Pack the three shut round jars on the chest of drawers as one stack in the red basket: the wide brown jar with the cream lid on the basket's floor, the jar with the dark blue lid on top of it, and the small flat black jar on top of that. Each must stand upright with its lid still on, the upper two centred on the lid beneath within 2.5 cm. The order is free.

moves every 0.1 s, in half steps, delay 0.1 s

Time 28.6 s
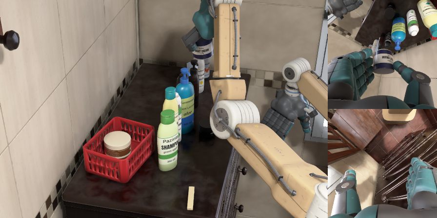C531 R611777662500600500415500448157t500404681i543593684m514593684r486593684l457593684e661739600 L531667636489577563410519461059t500546680i543461684m514461684r486461684l457461684e545683544

L403494463494508501500
L405506463496504501500
L407520463495500503500
L410528460493498505500
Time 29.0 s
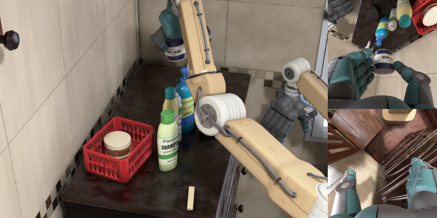C531 R611777662500600500415500448157t500404681i543593684m514593684r486593684l457593684e661739600 L506666628494580560407518468059t500546680i543461684m514461684r486461684l457461684e534674534

L418538460493494505500
L425548457495490505500
L431558456495488505500
L439564456495486505500
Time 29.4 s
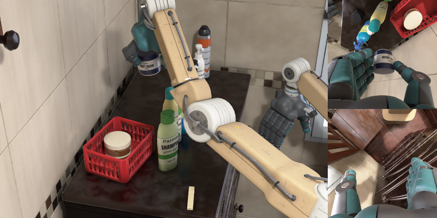C531 R611777662500600500415500448157t500404681i543593684m514593684r486593684l457593684e661739600 L489675621490582556408514464059t500546680i543461684m514461684r486461684l457461684e528677530

L448568453495486507500
L458574453495486507500
L466572457497486506500
L473570462499486504500
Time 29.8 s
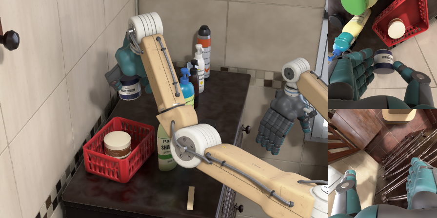C531 R611777662500600500415500448157t500404681i543593684m514593684r486593684l457593684e661739600 L475693610480584551412507453059t500546680i543461684m514461684r486461684l457461684e519697522

L482564468499488504500
L487558473497490504500
L494550478497492504500
L497544483
